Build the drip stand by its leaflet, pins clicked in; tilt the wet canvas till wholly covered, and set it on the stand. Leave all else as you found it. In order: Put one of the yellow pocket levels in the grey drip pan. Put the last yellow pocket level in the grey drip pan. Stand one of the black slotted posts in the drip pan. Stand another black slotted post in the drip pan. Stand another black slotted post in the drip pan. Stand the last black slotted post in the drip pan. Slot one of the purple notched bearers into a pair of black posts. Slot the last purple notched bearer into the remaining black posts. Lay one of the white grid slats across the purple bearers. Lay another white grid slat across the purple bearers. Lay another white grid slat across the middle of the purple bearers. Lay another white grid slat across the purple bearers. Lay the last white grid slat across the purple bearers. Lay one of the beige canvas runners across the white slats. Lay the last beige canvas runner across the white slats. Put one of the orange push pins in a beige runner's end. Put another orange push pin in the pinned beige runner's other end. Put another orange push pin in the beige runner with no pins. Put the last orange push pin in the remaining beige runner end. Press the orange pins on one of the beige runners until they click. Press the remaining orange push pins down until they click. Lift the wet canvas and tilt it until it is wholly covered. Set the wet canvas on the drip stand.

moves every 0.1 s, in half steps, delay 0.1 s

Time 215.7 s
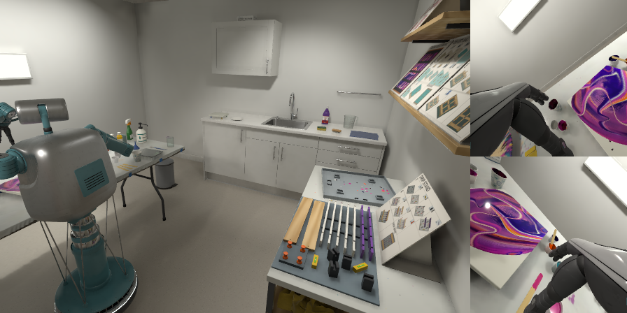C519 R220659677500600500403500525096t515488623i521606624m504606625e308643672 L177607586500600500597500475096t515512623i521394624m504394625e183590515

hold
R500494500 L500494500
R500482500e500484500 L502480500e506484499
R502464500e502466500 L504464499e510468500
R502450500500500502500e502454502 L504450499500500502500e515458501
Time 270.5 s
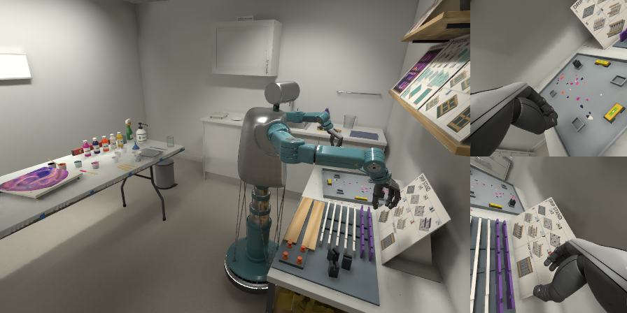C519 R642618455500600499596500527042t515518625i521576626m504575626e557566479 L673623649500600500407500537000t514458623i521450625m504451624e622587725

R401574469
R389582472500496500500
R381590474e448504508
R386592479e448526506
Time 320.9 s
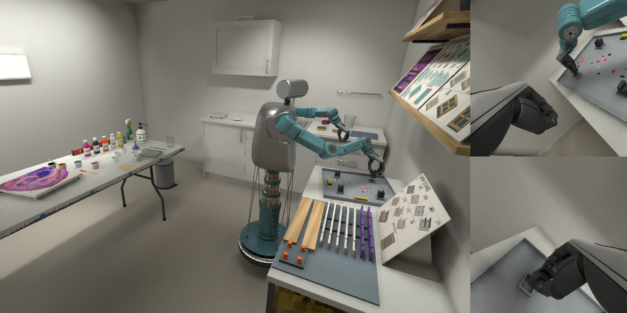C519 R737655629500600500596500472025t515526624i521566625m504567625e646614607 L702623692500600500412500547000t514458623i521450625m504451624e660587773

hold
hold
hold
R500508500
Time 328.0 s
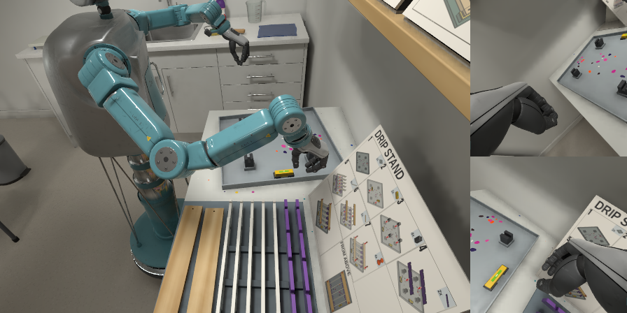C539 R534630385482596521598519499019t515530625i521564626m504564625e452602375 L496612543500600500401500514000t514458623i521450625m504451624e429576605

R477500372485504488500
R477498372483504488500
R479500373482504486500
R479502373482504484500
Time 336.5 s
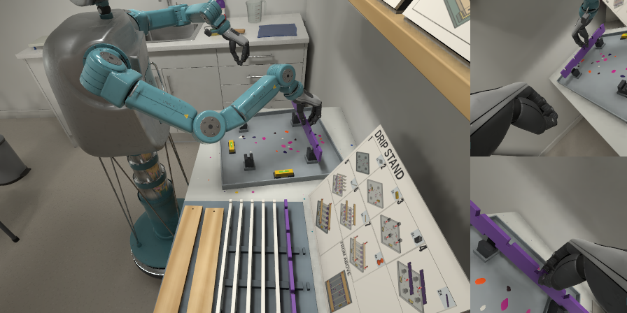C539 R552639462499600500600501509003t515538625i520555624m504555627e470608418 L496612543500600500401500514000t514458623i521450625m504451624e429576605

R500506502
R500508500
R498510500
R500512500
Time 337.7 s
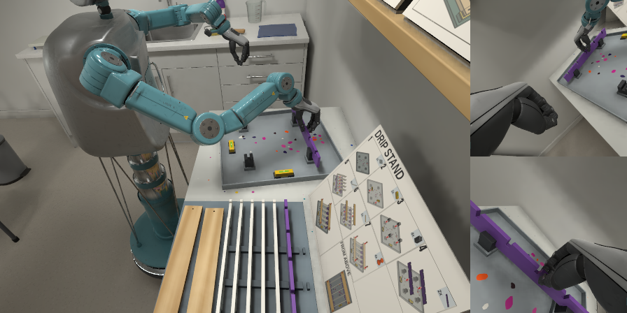C539 R551647462499600500600501509003t515538625i520555624m504555627e469611418 L496612543500600500401500514000t514458623i521450625m504451624e429576605

hold
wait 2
R500502500t499503498i500496498m500499499
Rt500499500i500499500m500499500
R500496500i500501500m500501500
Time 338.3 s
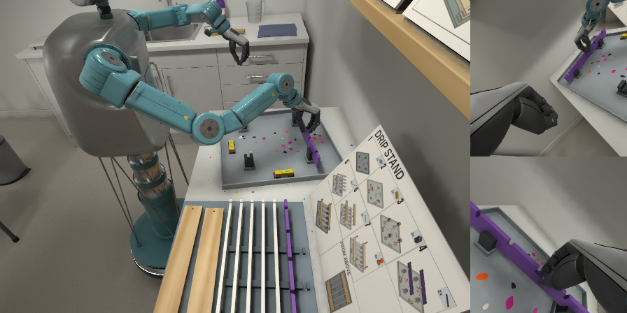C539 R551647462499600500600501509005t515536625i520556624m504556627e469611418 L496612543500600500401500514000t514458623i521450625m504451624e429576605

R498484498t500499500i500502500m500502500
R497458494t500499500i500503500m500503500
R492432487t500498500i500503500m500503500
R480414469502502500500t500493499i500508500m500507499
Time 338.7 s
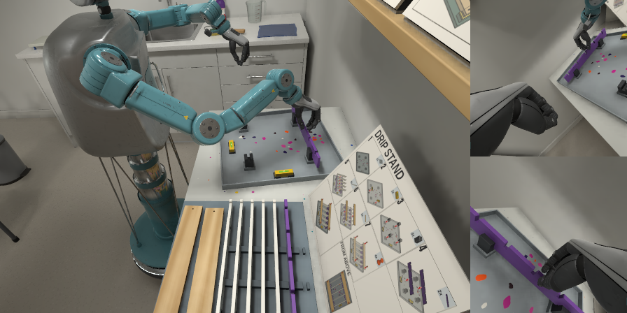C539 R551639461500600500600500509009t515534626i520559625m504559627e470609417 L496612543500600500401500514000t514458623i521450625m504451624e429576605

R464408447506502501500t500495499e499484441
R452404417512504501500i500504501m500504499
R440408396518504502500i501499501
R436424383520504502500m500499500
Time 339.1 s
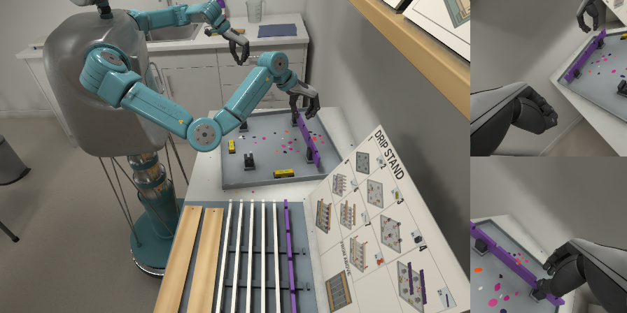C539 R541620446500600508600500506020t515530625i521565625m504564626e467607401 L496612543500600500401500514000t514458623i521450625m504451624e429576605

R436442377518504502500t500501500
R441466374516504502500
R445486372516504502500
R451498371512506503500
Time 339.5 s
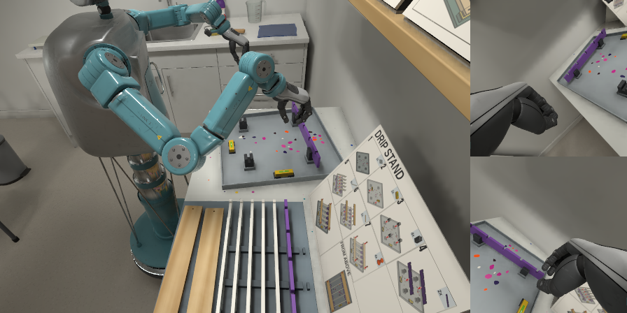C539 R529612421500598520600499504018t515530625i521563625m504563626e454608382 L496612543500600500401500514000t514458623i521450625m504451624e429576605

R456500370508506503500
R462500370
R466500369500504500500e439490456
R472500368494506499500e450490466
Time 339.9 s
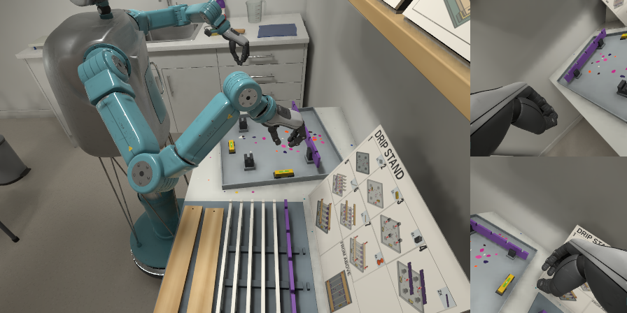C539 R521612394500597524600500500018t515531625i521563625m504563626e439606369 L496612543500600500401500514000t514458623i521450625m504451624e429576605

R476504368490506501500
R482514369486506502500
R488528370482506502500
R494552370480504502500
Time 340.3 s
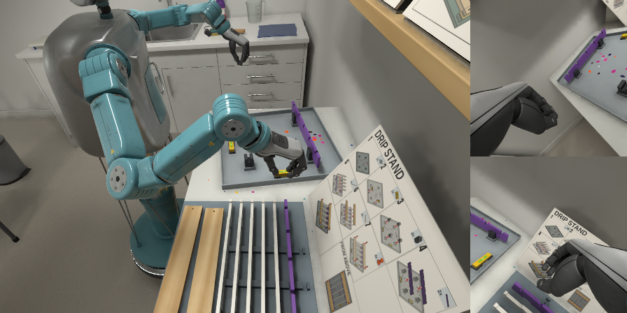C539 R517614366501599516600500496017t515531625i521563625m504563626e431603364 L496612543500600500401500514000t514458623i521450625m504451624e429576605

R498574371480504502500
R503588377482506502500
R505592392484506500500
R504584422488504501500
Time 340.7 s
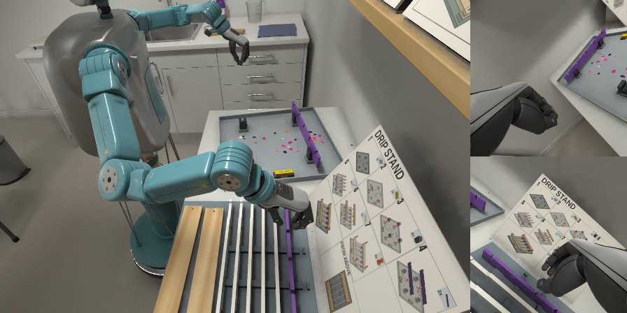C539 R517631341501600504600500493017t515531625i521563625m504563626e429603363 L496612543500600500401500514000t514458623i521450625m504451624e429576605

R504570450492502501500
R503546476
R503524492
hold
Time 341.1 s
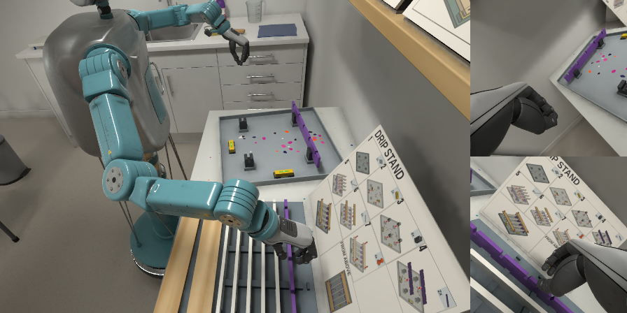C539 R518641334500600500600500492017t515531625i521563625m504563626e431605364 L496612543500600500401500514000t514458623i521450625m504451624e429576605

R500504500
hold
hold
hold
R502512500
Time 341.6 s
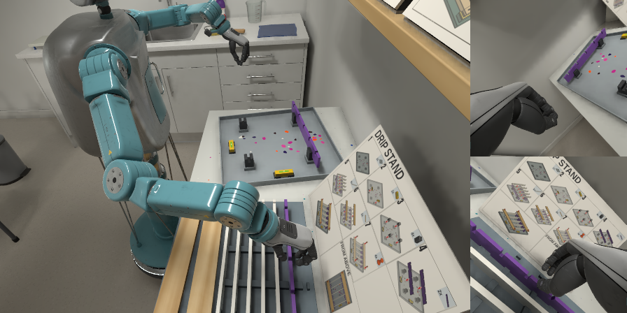C539 R518641334500600500600500492017t515531625i521563625m504563626e430605364 L496612543500600500401500514000t514458623i521450625m504451624e429576605

R502528500
R502540500500502500500
R500544500
R500540500
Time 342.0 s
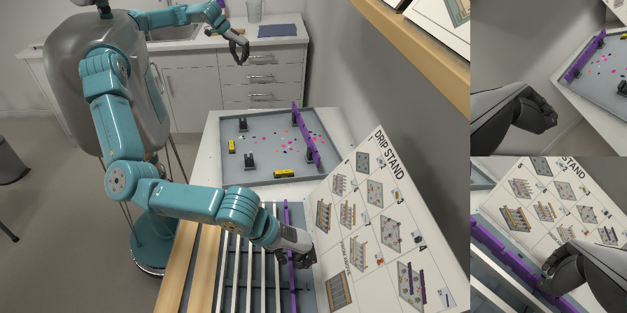C539 R518647334500600500600500491017t515531625i521563625m504563626e431607366 L496612543500600500401500514000t514458623i521450625m504451624e429576605

R500532500
R502518500
hold
R500500500
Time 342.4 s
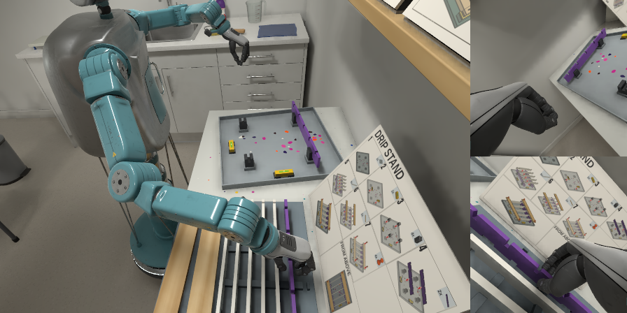C539 R518653334500600500600500491017t515531625i521563625m504563626e431608367 L496612543500600500401500514000t514458623i521450625m504451624e429576605

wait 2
Rt501509499i500492498m500495500
hold
Rt501509499i500492498m500495500
Rt501509499i499493498m500495499
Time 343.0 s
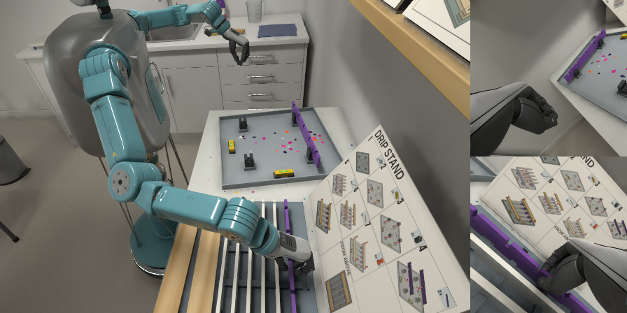C539 R518653334500600500600500491006t516537624i522557624m504559626e431608367 L496612543500600500401500514000t514458623i521450625m504451624e429576605

Rt501510498i499493498
Rt501512497i499492497m500495499
Rt501515495i499491496m500493498
Rt501516494i499490496
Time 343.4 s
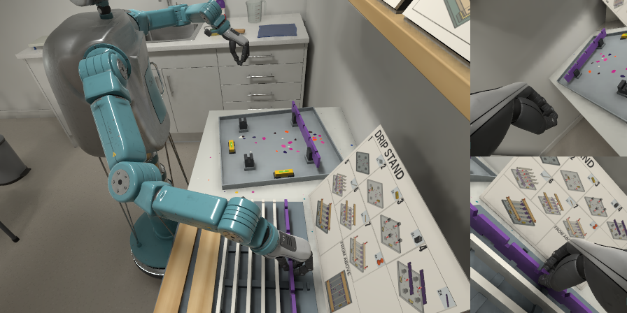C539 R518653334500600500600500491003t516538625i521556624m504557626e431608367 L496612543500600500401500514000t514458623i521450625m504451624e429576605

Rt500517494m500492497
Ri500490496m500491497
hold
hold
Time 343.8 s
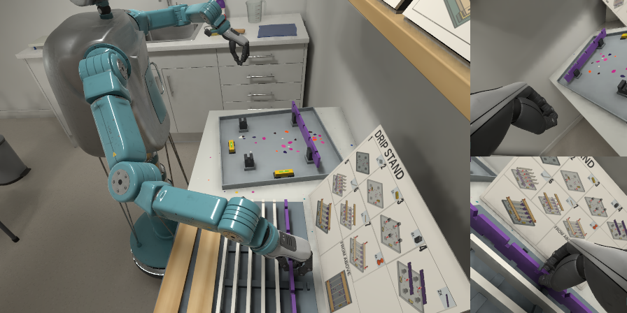C539 R518653334500600500600500491003t515538625i522556624m503556627e431608367 L496612543500600500401500514000t514458623i521450625m504451624e429576605

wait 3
R500502498
hold
hold
R500498498
R500490498
R500470500
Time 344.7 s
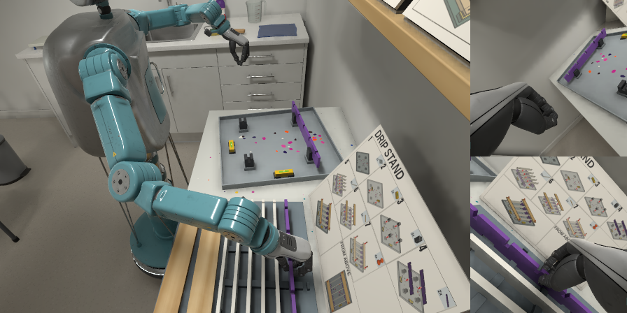C539 R518653334500600500600500491003t515538625i522556624m503556627e431608367 L496612543500600500401500514000t514458623i521450625m504451624e429577605

R500448502
R501430506
R502426514
R506438535500498500500
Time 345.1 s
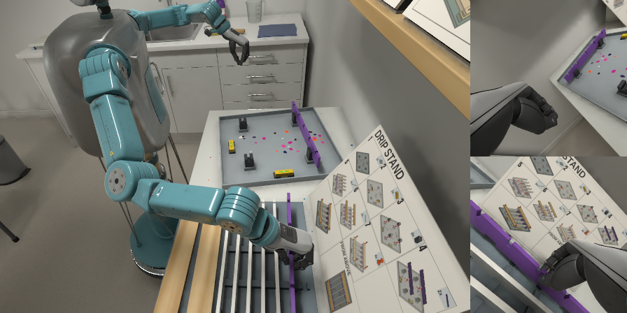C539 R518639335500600500600500491003t515538625i522556624m503555627e431605364 L496612543500600500401500514000t514458623i521450625m504451624e429576605

R509456558
R512476580500496500500
R514490598502496500500
R512498612502494500500
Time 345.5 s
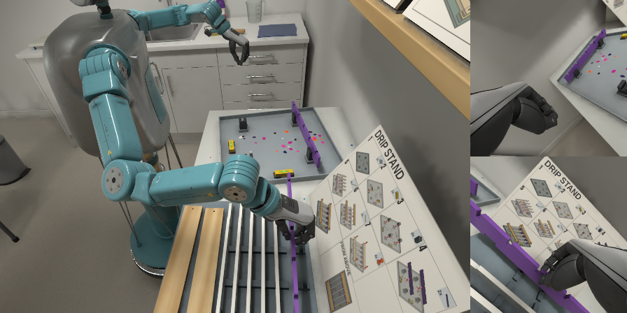C539 R520634347500600499600500493003t515538625i522556624m503555627e430607365 L496612543500600500401500514000t514458623i521450625m504451624e429576605

R510498618502494500500
R505500620502494500500
R502500619
R495500620502494500500
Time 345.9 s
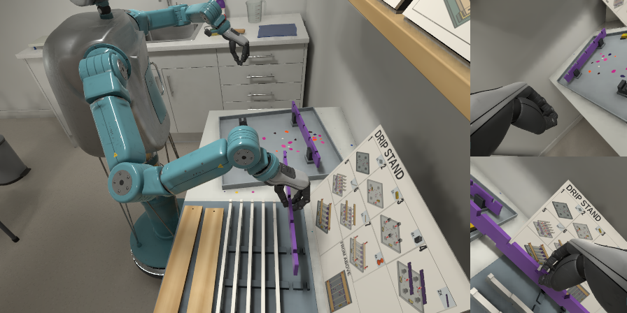C539 R522634375500600500600500497003t515538625i522556624m503555627e431612369 L496612543500600500401500514000t514458623i521450625m504451624e429576605

R491498620502494500500
R487498619502494500500
R483500619502494500500e520528537
R478500616502494502500
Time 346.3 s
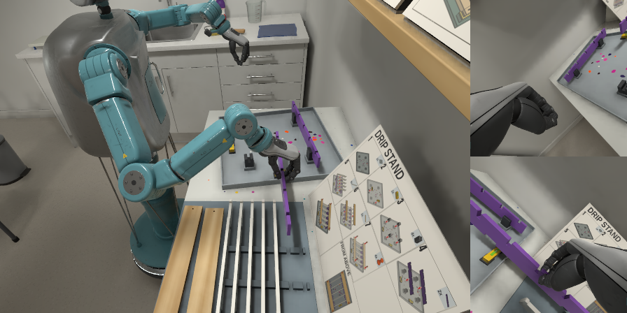C539 R519633400500600501600500501003t515538625i522556624m503555627e434617375 L496612543500600500401500514000t514458623i521450625m504451624e429576605

R474500616502494502500
R468498615
R464500614502494500500
R460500612
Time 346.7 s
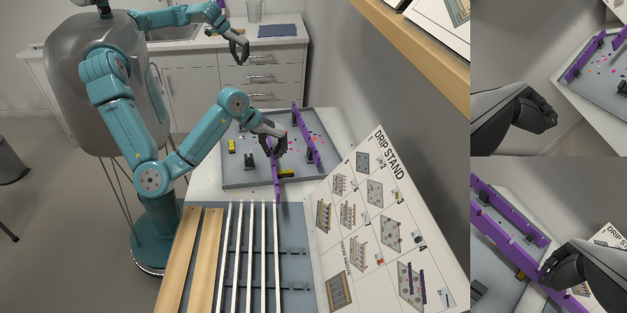C539 R514633421499600501600501504003t515538625i522556624m503555627e439622384 L496612543500600500401500514000t514458623i521450625m504451624e429576605

R458500612502494500500
R452498609502494500500
R451498603500494500500
R455500589
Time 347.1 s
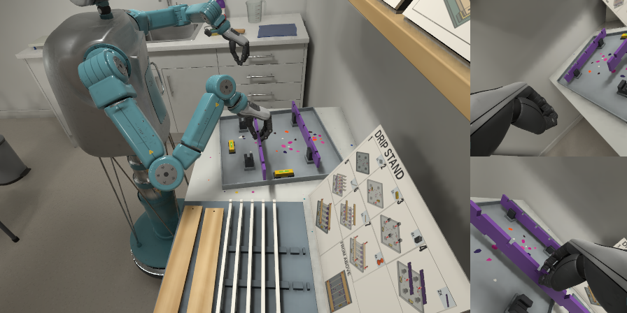C539 R504633444500600502600500508003t515538625i522556624m503555627e443627396 L496612543500600500401500514000t514458623i521450625m504451624e429576605

R461504572502496502500
R472514549
R482524530
R492524515
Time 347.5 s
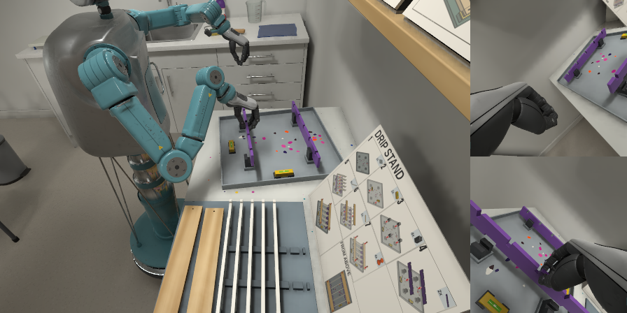C539 R497635457499600502599501510003t515538625i522556624m503555627e443630403 L496612543500600500401500514000t514458623i521450625m504451624e429576605

R497518506
hold
hold
R500500500
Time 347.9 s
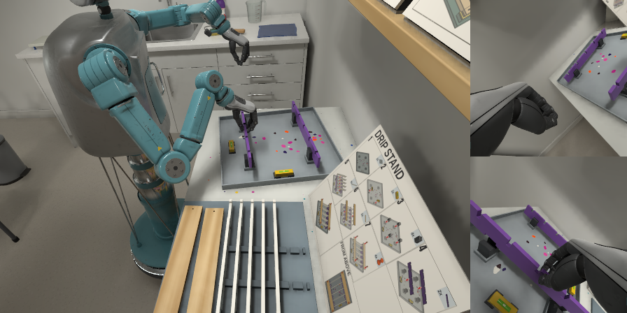C539 R497638458499600502599501510003t515538625i522556624m503555627e441631403 L496612543500600500401500514000t514458623i521450625m504451624e429577605

hold
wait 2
R500504500498500498500
R498508500496500498500
R498510500
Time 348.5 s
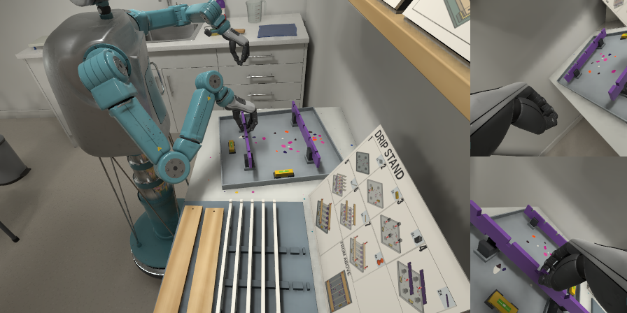C539 R497639458499600501599500510003t515538625i522556624m503555627e441631403 L496612543500600500401500514000t514458623i521450625m504451624e429577605

R500510500
R500510500
R500512500
R500514500
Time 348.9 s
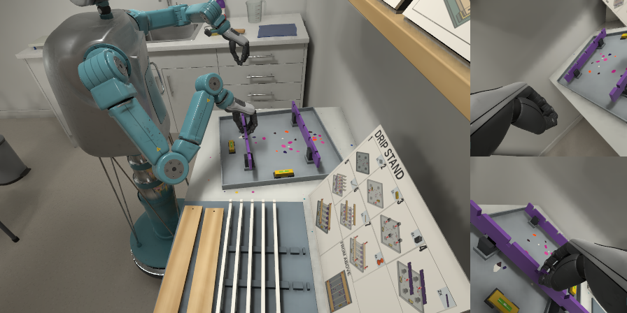C539 R496641458500600500599500510003t515538625i522556624m503555627e439631402 L496612543500600500401500514000t514458623i521450625m504451624e429577605

R500516500
R500516500
R500516500
R500516502
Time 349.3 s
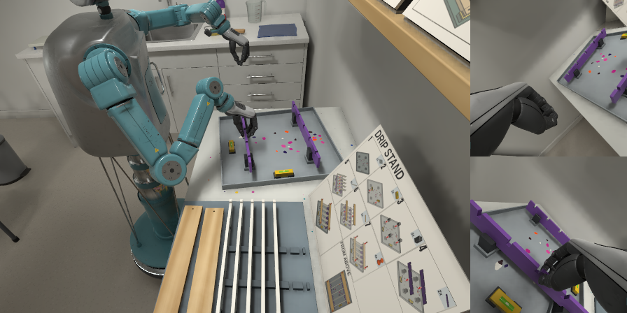C539 R496645458500600500599500510003t515538625i522556624m503555627e438632402 L496612543500600500401500514000t514458623i521450625m504451624e429577605

R500516502
R500510500
hold
hold
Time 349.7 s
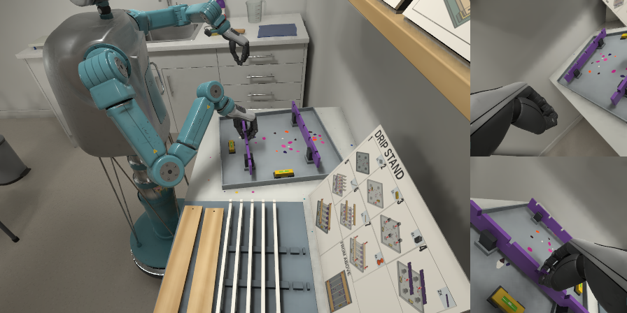C539 R496647459500600501599500510003t515538625i522556624m503555627e436632401 L496612543500600500401500514000t514458623i521450625m504451624e429576605

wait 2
R500502500t499503499i499496499m501500499
Rt499500500i500499500m500499500
R500494500t500499500i500501500m500501500
R500482500t500499500i500502500m500501500
R502460496t500499500i500502500m500502500
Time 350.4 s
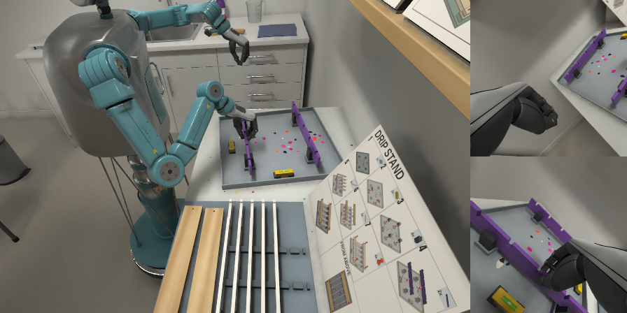C539 R496646458500600500599500510007t515535625i522557625m503557627e437632402 L496612543500600500401500514000t514458623i521450625m504451624e429577605

R507444489t500498500i500503500m500503500
R518448466503500504500t500494499i500507500m500508499
R529466443507502509500t500495499m500506499
R543484415512504514500i500504501m501504499
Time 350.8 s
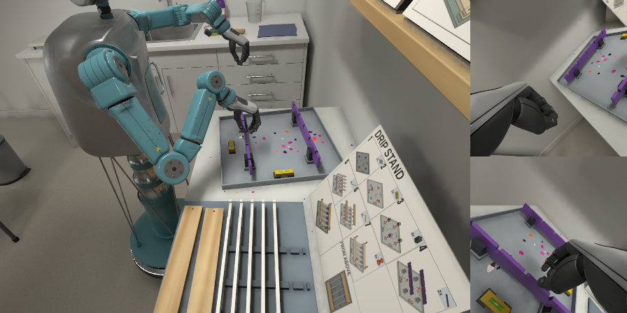C539 R500636452497600503599503510017t515531625i522563624m503563626e442629400 L496612543500600500401500514000t514458623i521450625m504451624e429576605

R550494391516506518500t500499500i499500501
R551500377518506520500
R548500371518506520500
R542500368516506518500
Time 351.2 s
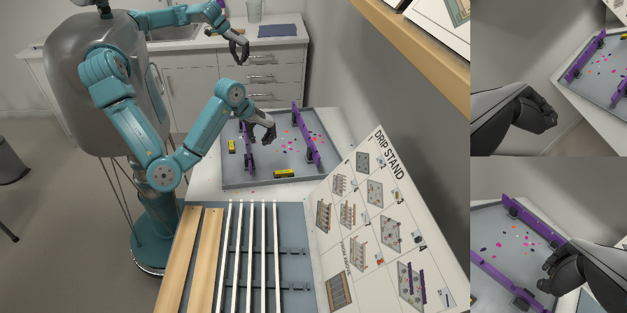C539 R510636429483597515598516507019t515530625i521563625m504564626e441624388 L496612543500600500401500514000t514458623i521450625m504451624e429577605

R536500367514506516500
R528500368509506509500
R522500368503506504500
R514502369498506500500
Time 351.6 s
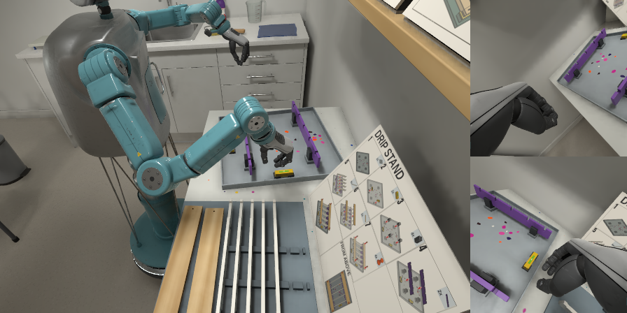C539 R516635401476594524597524505019t515530625i521563625m504564626e440617379 L496612543500600500401500514000t514458623i521450625m504451624e429577605

R508500368495506495500
R500500369489506489500
R494500368484506486500
R488500370478506483500
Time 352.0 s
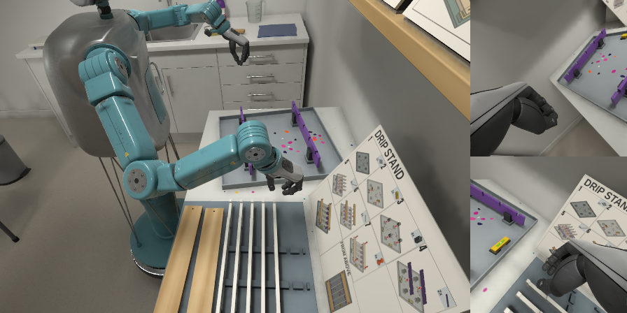C539 R516636374483597519598518499019t515530625i521563625m504564626e435611371 L496612543500600500401500514000t514458623i521450625m504451624e429577605

R481498373476506481500
R477502378478506481500
R473510388480506483500
R476526412485504488500
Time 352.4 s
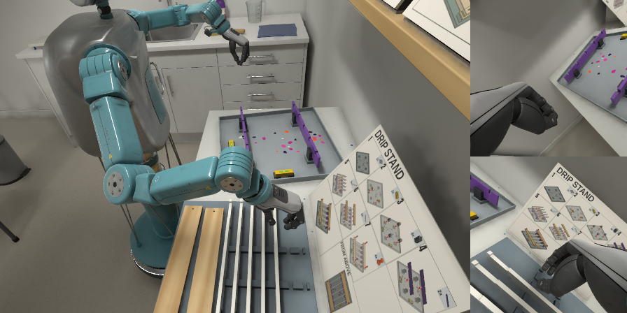C539 R512637345498600503600503493019t515530625i521563625m504564626e426610366 L496612543500600500401500514000t514458623i521450625m504451624e429577605

R483538438489502493500
R490534465495502495500
R496522485
R498512498
